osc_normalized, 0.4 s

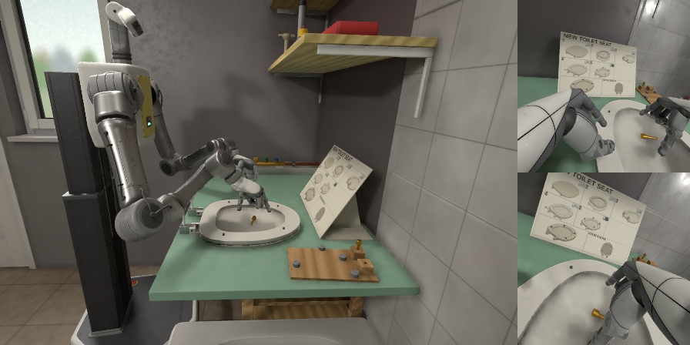R 514 -191 843, 13 18 -97, 90 -43 4, 71, tips 9 -8 133, 16 111 135, 7 47 80, -11 44 71. L 518 -27 894, -11 -70 -71, -99 15 0, 16, tips 15 -28 135, 16 -73 136, 7 -47 80, -11 -43 72. Base. Camera 329 -1107 1281, 20 93 -30, 98 -21 2

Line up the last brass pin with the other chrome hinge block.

[0.041, -0.039, 0.026, -0.017, -0.020, 0.028, -0.19, 0.005, 0.065, 0.007, 0.000, -0.051, 0.006, 0.000, 0.000, 0.000, 0.000, 0.000, 0.000, 0.009, -0.037, -0.006, 0.011, -0.007, -0.014, 0.70, 0.000, 0.000, 0.000, 0.000, 0.000, 0.000, 0.000, 0.000, 0.000, 0.000, 0.000, 0.000, 0.000, 0.000, 0.000]
